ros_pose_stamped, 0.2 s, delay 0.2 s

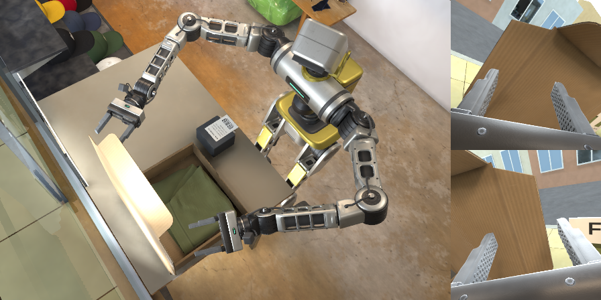R 710 -216 322, 89 46 0, 46 -89 0, 75. L 676 225 336, 93 -36 -1, -33 -86 39, 66. Base. Camera 825 475 1403, -32 -36 -88, -81 59 5
right_pose: {position: {x: 0.7097, y: -0.2164, z: 0.3224}, orientation: {x: -0.686, y: -0.169, z: -0.687, w: 0.170}}
right_gripper: {position: 0.0750}
left_pose: {position: {x: 0.6760, y: 0.2248, z: 0.3364}, orientation: {x: 0.710, y: 0.014, z: 0.653, w: 0.264}}
left_gripper: {position: 0.0663}
base: {forward: 0.0000, left: 0.0000, turn_left: 0.000}

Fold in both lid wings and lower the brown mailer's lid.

right_pose: {position: {x: 0.7099, y: -0.2165, z: 0.3222}, orientation: {x: -0.686, y: -0.169, z: -0.687, w: 0.170}}
left_pose: {position: {x: 0.6949, y: 0.2377, z: 0.3282}, orientation: {x: 0.698, y: -0.095, z: 0.677, w: 0.213}}
